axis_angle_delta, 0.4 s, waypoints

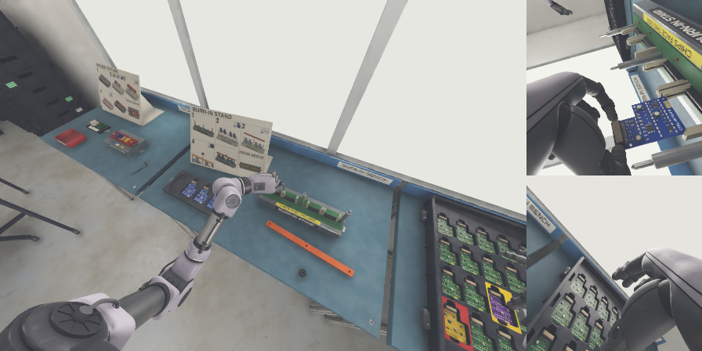R 593 -448 250, 30 -21 -93, 95 12 28, 96, tips 15 -12 123, 26 105 124, 5 106 125, -16 106 122, -40 102 103. L 606 225 164, 93 6 -37, -11 99 -13, 19, tips 16 -23 109, 23 -68 110, 5 -45 63, -12 -43 56, -28 -40 50. Base. Camera 222 39 744, 51 32 -80, 53 -85 0

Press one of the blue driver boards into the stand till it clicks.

left position: 0.0 0.0 -2.0; gripper: 0.3; thumb: 0.4 -1.8 -0.7; index: -0.1 1.7 -0.9; middle: 0.0 0.0 0.0; ring: 0.0 0.0 0.0; little: 0.0 0.0 0.0
base: 0.0 0.0 0.0
